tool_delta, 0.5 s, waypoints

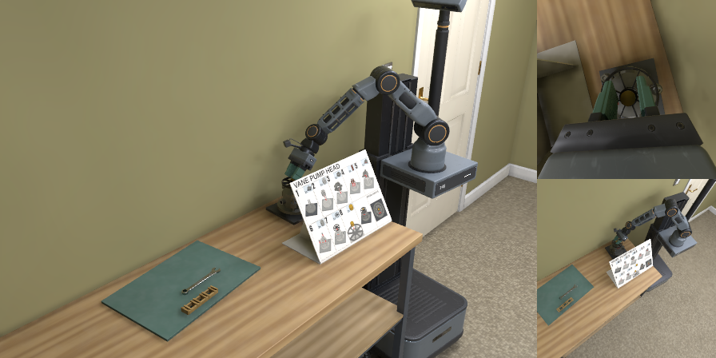R 79 934 1964, -52 76 -39, -61 0 80, 32. Base. Camera 1097, -1 43 90, 100 2 0

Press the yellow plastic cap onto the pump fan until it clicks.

R532496449500500500518 B500500500
